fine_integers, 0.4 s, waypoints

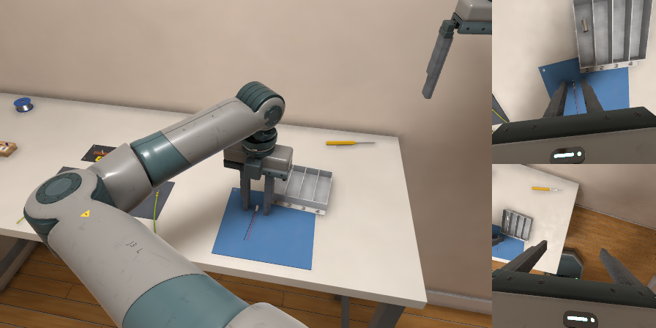R 665 -53 266, 0 0 -100, 0 -100 0, 128. L 574 335 16, 0 0 -100, -22 -98 0, 35. Camera 23 317 626, 75 6 -66, 7 -100 0
66517,-5303,26607,31395,4,-30,12800,57407,33461,1598,-31214,3422,58,3481

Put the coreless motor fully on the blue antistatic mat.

66506,-5276,26607,31406,6,-12,12800,57421,33497,5795,-31202,3632,10,3481
